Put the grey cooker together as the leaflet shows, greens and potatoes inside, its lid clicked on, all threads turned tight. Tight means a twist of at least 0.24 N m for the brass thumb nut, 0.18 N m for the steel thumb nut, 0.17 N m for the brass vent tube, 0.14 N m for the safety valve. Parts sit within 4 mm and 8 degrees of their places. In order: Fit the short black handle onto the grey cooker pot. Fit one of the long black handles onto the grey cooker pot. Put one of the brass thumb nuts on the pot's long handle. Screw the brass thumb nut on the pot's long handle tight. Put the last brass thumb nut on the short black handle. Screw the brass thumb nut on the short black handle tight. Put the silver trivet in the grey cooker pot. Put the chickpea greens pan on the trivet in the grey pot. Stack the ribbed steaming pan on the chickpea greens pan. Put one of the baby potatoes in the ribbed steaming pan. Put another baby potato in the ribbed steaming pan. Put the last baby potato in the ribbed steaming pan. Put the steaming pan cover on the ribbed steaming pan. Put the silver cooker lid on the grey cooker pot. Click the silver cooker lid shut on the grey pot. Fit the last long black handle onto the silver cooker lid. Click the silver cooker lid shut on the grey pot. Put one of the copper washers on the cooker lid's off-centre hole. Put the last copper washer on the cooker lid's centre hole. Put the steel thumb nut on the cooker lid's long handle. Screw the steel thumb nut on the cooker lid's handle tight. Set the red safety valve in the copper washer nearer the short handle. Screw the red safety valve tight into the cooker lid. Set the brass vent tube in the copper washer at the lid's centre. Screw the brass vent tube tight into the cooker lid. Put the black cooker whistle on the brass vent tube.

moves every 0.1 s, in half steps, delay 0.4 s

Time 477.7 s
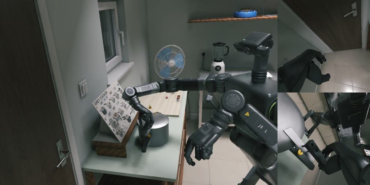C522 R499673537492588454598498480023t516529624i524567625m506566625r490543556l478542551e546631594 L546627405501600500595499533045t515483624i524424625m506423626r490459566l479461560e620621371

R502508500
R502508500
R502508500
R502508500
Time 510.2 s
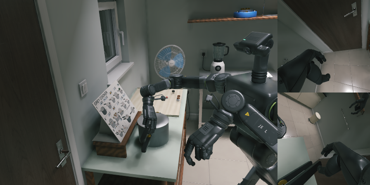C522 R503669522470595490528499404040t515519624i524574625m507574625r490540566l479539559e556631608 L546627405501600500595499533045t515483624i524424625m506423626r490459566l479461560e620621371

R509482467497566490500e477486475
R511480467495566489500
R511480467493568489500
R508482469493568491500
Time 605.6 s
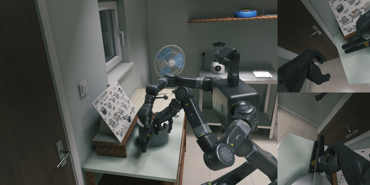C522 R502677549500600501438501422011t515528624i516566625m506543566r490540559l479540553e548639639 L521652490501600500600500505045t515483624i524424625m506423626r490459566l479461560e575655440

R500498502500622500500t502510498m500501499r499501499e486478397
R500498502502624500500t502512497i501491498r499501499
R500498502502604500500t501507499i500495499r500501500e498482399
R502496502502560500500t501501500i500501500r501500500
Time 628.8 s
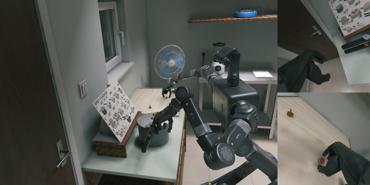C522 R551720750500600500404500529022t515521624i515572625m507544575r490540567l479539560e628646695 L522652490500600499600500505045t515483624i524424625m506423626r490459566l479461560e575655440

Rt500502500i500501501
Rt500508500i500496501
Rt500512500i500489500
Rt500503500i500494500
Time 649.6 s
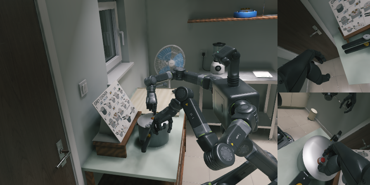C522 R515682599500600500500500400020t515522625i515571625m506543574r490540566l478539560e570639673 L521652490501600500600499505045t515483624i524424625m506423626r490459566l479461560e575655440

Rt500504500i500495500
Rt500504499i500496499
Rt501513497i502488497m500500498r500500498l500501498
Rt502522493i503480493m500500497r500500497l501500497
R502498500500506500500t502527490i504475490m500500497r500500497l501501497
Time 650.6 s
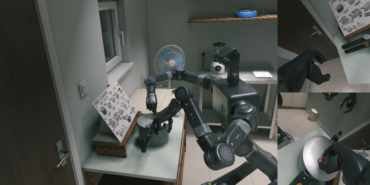C522 R516682599500600500499500400007t515531624i515563625m506543572r490540563l479539557e570639673 L521652490501600500600499505045t515483624i524424625m506423626r490459566l479461560e575655440

R500498500500588500500t502513496i502488496m500500497r500501497l500501498e503472496
R500498500500588502500t502511497i502489497m500500497l500501498e492462485
R500498500500592502500m500500497
R500498500500598500500m500501498r500501499l500501499
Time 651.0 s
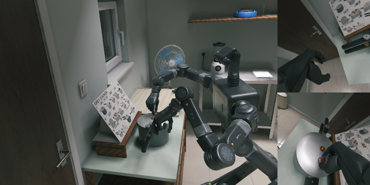C522 R516682599500600500444500417007t515531624i515564625m506544568r490540560l479540554e578633679 L521652490500600500600500505045t515483624i524424625m506423626r490459566l479461560e575655440

R500498500500604500500t501512496i501487496
R500498500500610500500t501513496m500501499r500501499e435470427
R500498502502614500500
R502498502502614500500t502515496i502487496r499501499e436476409
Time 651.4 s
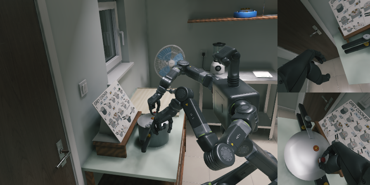C522 R515682599500600500406500466008t515531624i516564625m506544564r490541557l478541552e577627676 L521652490501600500600499505045t515483624i524424625m506423626r490459566l479461560e575656440

R502498502500612498500t502516495i502486496e446476408
R502498502500612498500e461452402
R502498502502614498500r500501500e474438398
R504498503502612500500e483448405
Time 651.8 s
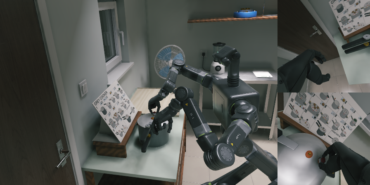C522 R515682598500600499409500541009t515530624i515563625m506545563r490542556l478542551e564622663 L521652490500600500600500505045t515483624i524424625m506423626r490459566l479461560e575655440

R504496503500590500500t501508498i501493498e489474436
R502496502500550500500t499500500i500499500r500499500
R501496504500506500500t500499500i500501500
R504496503500474500500t500498500i500501500
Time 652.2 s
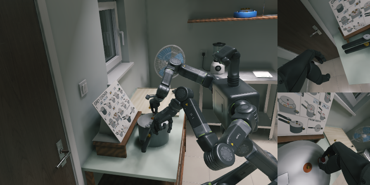C522 R515682599500600500466500594009t515530624i515563625m506545562r490543556l478542551e556613643 L521652490500600500600500505045t515483624i524424625m506423626r490459566l479461560e575655440

R504496503498440500500t500499500i500502500
R502498500498406500500t500498500i500503500e526486550
R502500502500386500500t500495500i500505500m500499504r500500503l501498502
R502498502500378502500t500495500m500499506r500499504l500499503e547492585
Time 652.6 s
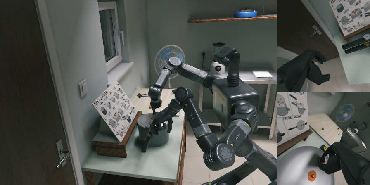C522 R515682599500600500505500600011t515528625i515564625m506545562r490542556l478542551e555610635 L521652490501600500600499505045t515483624i524424625m506423626r490459566l479461560e575655440

R502498500498376502500m500500507r500499507l501498505
R502498500498376500500t500499500m500500506l500499504
R504500501500382500500m500500502r500499504e561534599
R504498501498388502500m500500502r500500502l500500502
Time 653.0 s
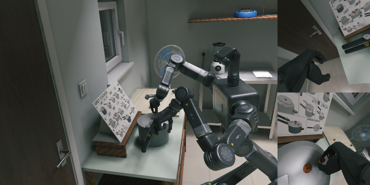C522 R515682599501600500449500586016t515525625i515568625m506545563r490542557l478541552e559608644 L521652490500600500600500505045t515483624i524424625m506423626r490459566l479461560e575655440

R502496500498396502500m500500502r500500502e553538570
R502498502498408502500l500500502
R502498502498418500500m500500502
R502498500498424500500m500500502l501500501
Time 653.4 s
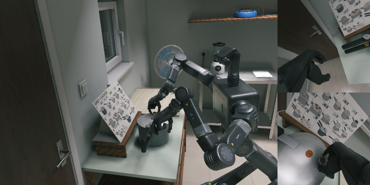C522 R515682599501600501402501518020t515522625i515571625m506544571r490540564l478540557e570611664 L521652490501600500600500505045t515483624i524424625m506423626r490459566l479461560e575655440

R500498500498424500500e504544519
R500498500498424500500e490564513
R500498502498424500500e479576507
R502498502498414500500e469578492
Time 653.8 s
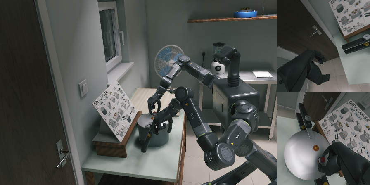C522 R516682599500600501412501452020t515522625i515571625m506544573r490540566l478539559e579618675 L521652490501600500600500505045t515483624i524424625m506423626r490459566l479461560e575655440

R504498503500402500500e457568476
R504498499498418502500
R502498498498454502500
hold
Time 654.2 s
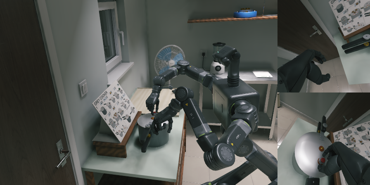C522 R515682598500600500449501414020t515522625i515571625m507544574r490540566l479540559e577630678 L521652490501600500600500505045t515483624i524424625m506423626r490459566l479461560e575655440

R502498500
hold
hold
hold
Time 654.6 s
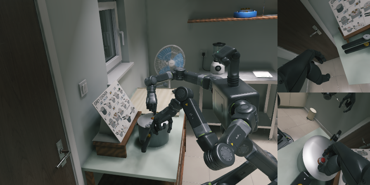C522 R516682599500600499500499400020t515522625i515571625m507544574r490540566l479540559e570639673 L521652490501600500600499505045t515483624i524424625m506423626r490459566l479461560e575655440

hold
hold
hold
R502498500500504500500t500506500i500495500
R502498500500508500500
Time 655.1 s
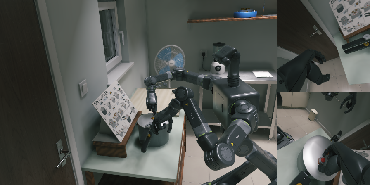C522 R515682599500600499500499400020t515522625i515571625m507544574r490540566l479540559e570639673 L521652490501600500600499505045t515483624i524424625m506423626r490459566l479461560e575655440

Rt500505500i500495500
Rt500502499
Rt500511497i501489497m500500498r500500499l500500499
Rt500503499i500497499m499500500r500500501l500499500
Rt501512497i502488496m500500498r500500499l500500499
R502498500t502522493i504478492m500500497r500500497l500500497
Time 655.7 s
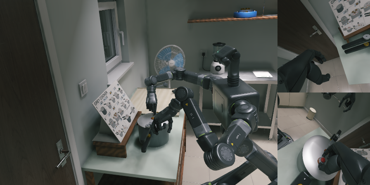C522 R516682599500600500497500400012t515528625i515566625m507544574r490540566l479540559e571639674 L521652490501600500600499505045t515483624i524424625m506423626r490459566l479461560e575655440

Rt503527490i505474490l501500497
R502498500500506500500m500500497r500500497l501501497
R502498500502540500500m500500497r500500497l501501498
R502500500502576500500t502522492i504479492m500500497l500500498
R502500500500592500500t502519494i503482494m500500497r500500497l500500498
R502498500500590500500t502516495i502484495m500500497l500500498e530472520
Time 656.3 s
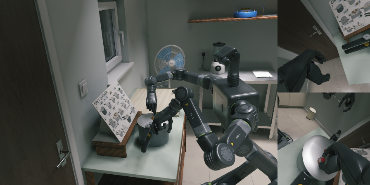C522 R515682599500600499497499400008t515531624i516563625m506544571r490540563l479539557e571639674 L521652490501600500600499505045t515483624i524424625m506423626r490459566l479461560e575655440

R502498500500586500500t502514496i501486496m500500497r500501497l500501498
R502500500500586500500t502512497i501487496m500500497l500501498
R502500500500586500500t502511497i501489497m500501498
R502500500500592500500t502510497i501490497r500501499l500501499
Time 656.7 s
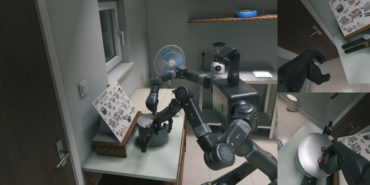C522 R515682599500600500455500411008t515531624i516563625m507544567r490540560l479540554e576637678 L521652490500600500600500505045t515483624i524424625m506423626r490459566l479461560e575655440

R500500500500598500500t502509497m500501499
R500500502500606500500t502508498i501491497r499501499
R500498502502610500500t502511497i502488497r499501499
R502498502502612500500t502516495i503485495e428480418
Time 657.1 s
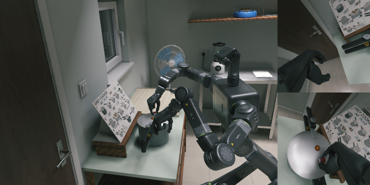C522 R515682598500600500412500452008t515531624i515564625m507544564r490541557l478541551e577632678 L521652490501600500600499505045t515483624i524424625m506423626r490459566l479461560e575655440

R502498500502612500500t501519494i503482494e433480410
R502500500500612498500i502483494e448458406
R502500500500612498500t502519494e463430400
R504498503502610498500e478418398
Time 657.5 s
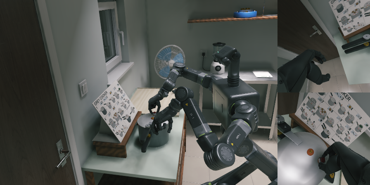C522 R515682599500600499403500523009t516530624i515563625m507545563r490542556l478542551e567629668 L521652490501600500600499505045t515483624i524424625m506423626r490459566l479461560e575655440

R504498503502612500500t503518495i503484495e488422397
R502498502500590500500t501509498i501492498e497440419
R502496502500550500500t499500500i500499500
R502496502500506500500t500499500i500501500
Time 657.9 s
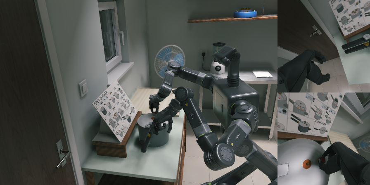C522 R515682599500600499448501585009t515530624i515563625m507545563r490542556l478542551e556620649 L521652490501600500600499505045t515483624i524424625m506423626r490459566l479461560e575655440

R502498502500474500500t500498500i500501500
R502498502498440500500t500498500i500502500
R502498502498408500500t500498500i500502500e527484552
R504498501498386500500t500496500i500504500m500499504r500500503l501498502
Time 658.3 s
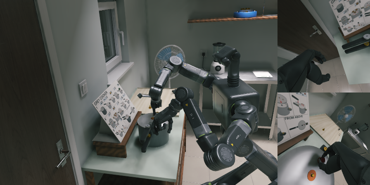C522 R515682599500600500506500600010t515529624i515564625m507545563r490542556l478542551e555608634 L521652490501600500600499505045t515483624i524424625m506423626r490459566l479461560e575655440

R504498501500378500500t500496500i500504500m500499506r500499504l501497503e545494585
R502498500500378502500m500500506r501497504l500498505
R502498500498378502500m500500506r500499505e558522605
R504498501498382500500m500500505l500500503
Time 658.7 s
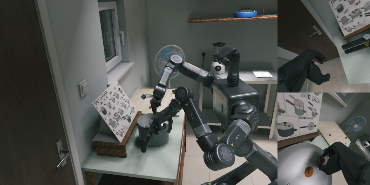C522 R515682599500600500468500595014t515526624i515566625m507545563r490542556l478542551e558607640 L521652490501600500600499505045t515483624i524424625m506423626r490459566l479461560e575655440

R504498503498388500500m500500502r500500504e561538589
R502498502498396502500m499500502r500500502l501500502
R500498500498408502500r500500502
R502496500498418502500m500500502l500500502e527528536
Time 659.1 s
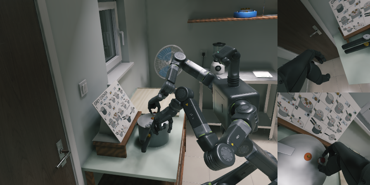C522 R515682598501600500407501538019t515523624i515570625m507544570r490540561l478539556e568608658 L521652490501600500600499505045t515483624i524424625m506423626r490459566l479461560e575655440

R502496500498422502500m500500501r500500501
R500496500498424500500l500500501e503558525
R500498502498424500500e491582521
R502500502498424500500e481584509
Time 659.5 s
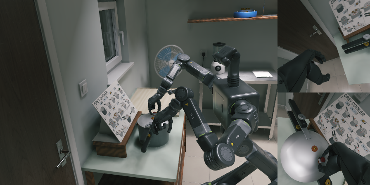C522 R516682598501600501406501465019t515523624i515570625m506544573r490540565l479539558e578615673 L521652490501600500600499505045t515483624i524424625m506423626r490459566l479461560e575655440

R502498502500414502500e469580492
R502500500500402500500e453576473
R502496500498418500500
R504500499498454500500
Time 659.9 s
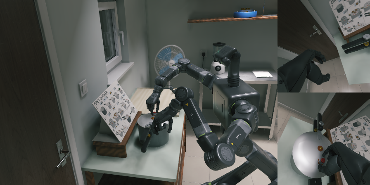C522 R516682598501600500438501422019t515523624i515570625m506544574r490540566l478539559e579626678 L521652490501600500600499505045t515483624i524424625m506423626r490459566l479461560e575655440

hold
hold
hold
hold
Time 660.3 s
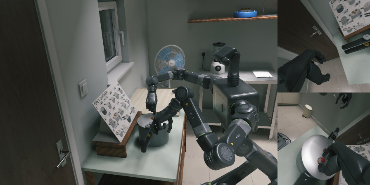C522 R515682599501600500494500400019t515523624i515570625m506544574r490540566l478539559e571640674 L521652490501600500600500505045t515483624i524424625m506423626r490459566l479461560e575655440

R500498500
hold
hold
hold
